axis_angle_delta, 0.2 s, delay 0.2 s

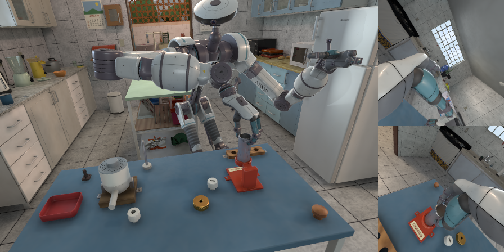R 683 -247 996, 1 2 -100, 99 11 1, 38, tips 21 28 153, 34 86 154, 8 87 154. L 737 104 1262, 1 -99 17, -100 -2 -8, 119, tips 21 14 152, 30 -130 154, 6 -130 154. Camera 1193 -757 1388, -80 42 -44, 49 87 -5

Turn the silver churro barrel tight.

right position: 0.1 0.1 -0.4; rotation: -0.02 0.01 -1.00 42.6; gripper: 2.3; thumb: 0.4 3.8 -1.2; index: -0.2 -1.8 -0.5; middle: 0.0 -1.8 -0.6
left position: 0.0 0.1 0.0; thumb: 0.0 0.0 0.0; index: 0.0 0.0 0.0
